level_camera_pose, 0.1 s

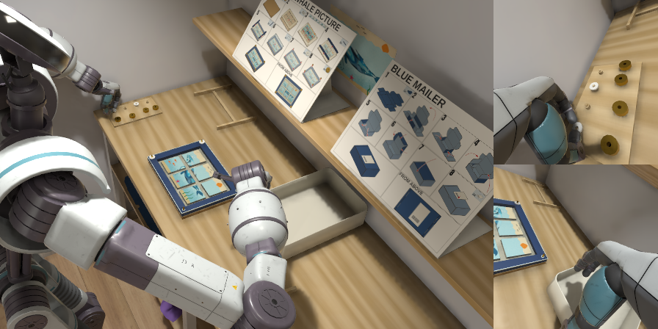R 88 1207 1118, -1 100 0, 41 0 91, 110, tips 22 -7 153, 34 123 155, 9 123 155. L -486 1325 1718, -1 100 0, -25 0 -97, 5, tips 24 -39 133, 27 -73 136, 9 -55 84. Base. Camera 1342, 4 68 73, 100 -5 0
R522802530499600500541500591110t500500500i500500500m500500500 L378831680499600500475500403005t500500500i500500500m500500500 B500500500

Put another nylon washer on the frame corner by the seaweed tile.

R522802529499600500541500591110 L378829680499600500475500403000t501496499i500503499
